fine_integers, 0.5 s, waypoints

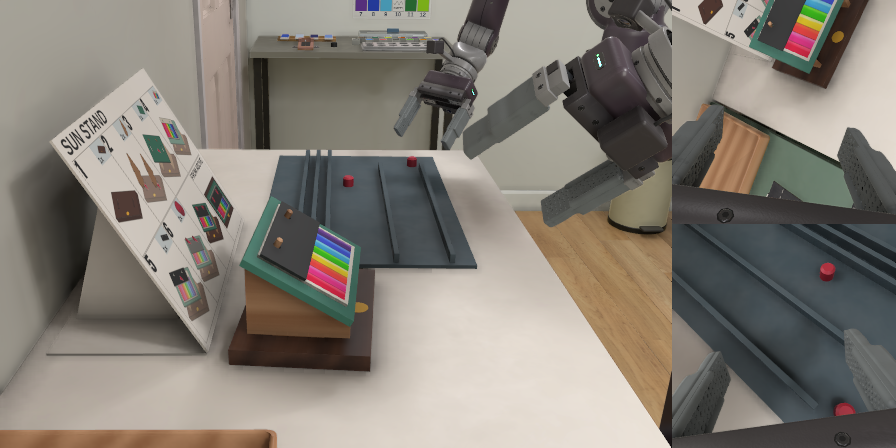R 324 -367 88, 62 36 -70, 55 -84 5, 94. L 547 328 253, 54 -53 -66, -77 2 -64, 94. Base. Camera 861 832 443, -27 -88 -38, -96 29 1
32382,-36705,8816,-26203,-8130,-11247,9400,54705,32760,25316,-17268,21688,-12493,9400,0,0,0

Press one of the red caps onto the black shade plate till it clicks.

29558,-44288,7190,-26491,-7053,-10967,9400,54690,32708,25339,-17273,21680,-12489,9400,2,-25,-2
